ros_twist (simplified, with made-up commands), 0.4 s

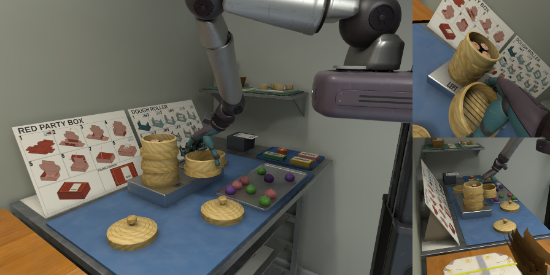R 503 -140 138, 0 0 -100, 97 -26 0, 96, tips 15 -18 119, 21 112 120, 4 111 123, -12 107 121, -28 105 102. Base. Camera 145 738 471, 35 -90 -26, -93 -36 1

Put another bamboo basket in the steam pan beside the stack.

twist: {linear: {x: 0.151, y: -0.188, z: -0.008}, angular: {x: 0.00, y: 0.00, z: 0.00}}
gripper: {position: 0.096}
thumb: {thumb_x: 0.000, thumb_y: 0.000, thumb_z: 0.000}
index: {index_x: 0.000, index_y: 0.000, index_z: 0.000}
middle: {middle_x: 0.000, middle_y: 0.000, middle_z: 0.000}
ring: {ring_x: 0.000, ring_y: 0.000, ring_z: 0.000}
little: {little_x: 0.000, little_y: 0.000, little_z: 0.000}
cmd_vel: {linear: {x: 0.000, y: 0.000}, angular: {z: 0.000}}
